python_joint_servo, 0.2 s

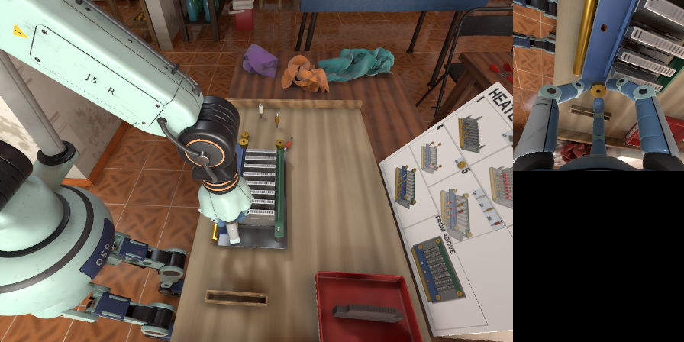R joints 0 11 114 0 45 12, 407 -3 90, 0 0 -100, 98 -22 0, 29, tips 0 -22 147, 19 11 147, -19 12 146. Torso joints 217. Base. Camera 488 -250 566, -6 63 -77, 100 5 -3
arm.servo_j([0.009, 0.199, 1.986, 0.004, 0.778, 0.212])
arm.gripper.move(0.029)
arm.move_thumb(0.000, -0.022, 0.147)
arm.move_index(0.019, 0.011, 0.147)
arm.move_middle(-0.019, 0.012, 0.146)
torso.move(0.217)
base.move(0.000, 0.000, 0.000)

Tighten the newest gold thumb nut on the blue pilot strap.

arm.servo_j([0.009, 0.199, 1.986, 0.004, 0.779, 0.211])
arm.gripper.move(0.028)
